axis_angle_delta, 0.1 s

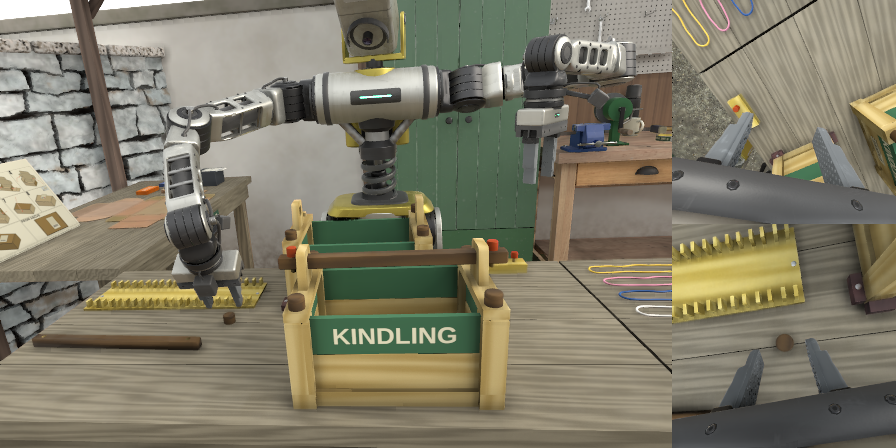R 441 -307 58, -49 -3 -87, -7 100 1, 48. L 340 299 257, 0 0 -100, 74 -67 0, 67. Base. Camera 1173 2 433, -95 -10 -30, -9 99 -7

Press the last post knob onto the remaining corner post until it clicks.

right position: 0.1 0.0 -1.1; rotation: -0.59 -0.79 0.16 0.6
left position: 0.0 0.0 0.0
base: 0.0 0.0 0.0
